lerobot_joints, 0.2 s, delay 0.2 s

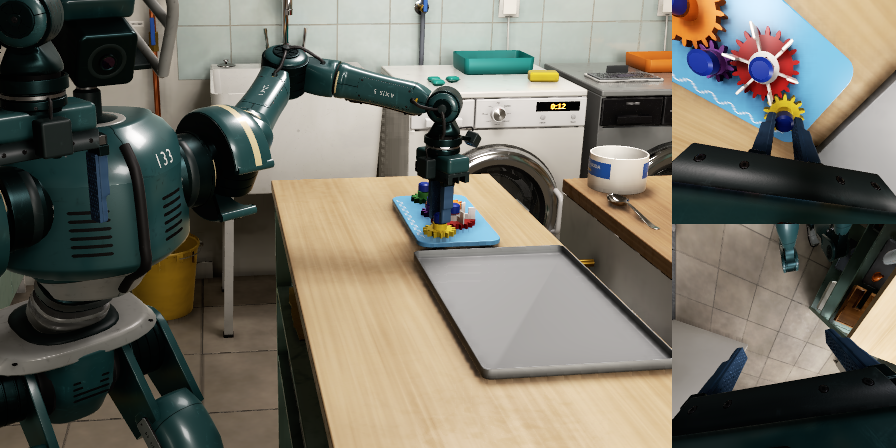R joints 157 45 -121 103 -44 102 -131, 350 -226 294, 0 0 -100, 0 100 0, 110. L joints 62 131 -78 96 -73 79 41, 118 661 53, 0 0 -100, 97 -25 0, 24. Torso joints 263. Base. Camera 1223 -627 603, -70 64 -32, 68 74 0
{"right_j1.pos": 156.8, "right_j2.pos": 45.3, "right_j3.pos": -121.1, "right_j4.pos": 102.6, "right_j5.pos": -43.7, "right_j6.pos": 101.9, "right_j7.pos": -130.6, "right_grip.pos": 100, "left_j1.pos": 61.8, "left_j2.pos": 131.0, "left_j3.pos": -77.5, "left_j4.pos": 95.7, "left_j5.pos": -72.5, "left_j6.pos": 79.1, "left_j7.pos": 40.7, "left_grip.pos": 22, "t1.pos": 263.4, "forward.pos": 0.0, "left.pos": 0.0, "turn_left.pos": 0.0}

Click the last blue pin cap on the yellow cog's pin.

{"right_j1.pos": 156.8, "right_j2.pos": 45.4, "right_j3.pos": -121.1, "right_j4.pos": 102.7, "right_j5.pos": -43.7, "right_j6.pos": 101.8, "right_j7.pos": -130.6, "right_grip.pos": 100, "left_j1.pos": 61.7, "left_j2.pos": 131.0, "left_j3.pos": -77.2, "left_j4.pos": 95.6, "left_j5.pos": -72.4, "left_j6.pos": 79.4, "left_j7.pos": 40.7, "left_grip.pos": 37, "t1.pos": 263.6, "forward.pos": -0.1, "left.pos": 0.0, "turn_left.pos": 0.0}
